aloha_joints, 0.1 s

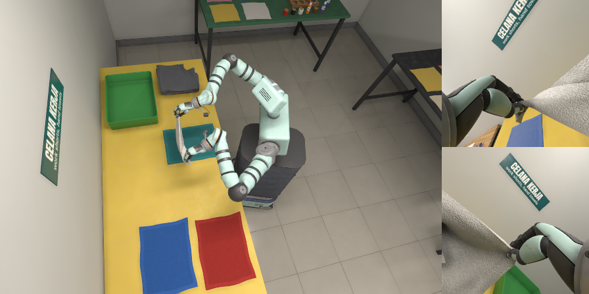R joints 129 40 -90 95 70 -66 103, 602 79 337, 47 17 -86, 81 30 50, 0, tips 13 35 104, 18 42 106, 3 42 106. L joints 89 86 -48 131 100 -141 142, 509 336 331, 40 30 -87, -68 -54 -50, 0, tips 13 -33 105, 19 -44 106, 3 -40 104. Torso joints 184. Base. Camera 381 929 1532, -3 -50 -87, -99 -10 9
[1.546, 1.505, -0.835, 2.278, 1.742, -2.468, 2.485, 0.00, 0.013, -0.033, 0.105, 0.019, -0.044, 0.106, 0.003, -0.040, 0.104, 2.243, 0.703, -1.574, 1.653, 1.218, -1.153, 1.793, 0.00, 0.013, 0.035, 0.104, 0.018, 0.042, 0.106, 0.003, 0.042, 0.106, 0.184, 0.000, 0.000, 0.000]

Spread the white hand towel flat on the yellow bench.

[1.547, 1.505, -0.836, 2.278, 1.744, -2.469, 2.487, 0.00, 0.020, -0.075, 0.075, 0.014, -0.012, 0.085, 0.005, -0.028, 0.096, 2.243, 0.703, -1.574, 1.653, 1.219, -1.154, 1.794, 0.00, 0.020, 0.075, 0.075, 0.013, 0.012, 0.086, 0.005, 0.026, 0.096, 0.184, 0.000, 0.000, 0.000]
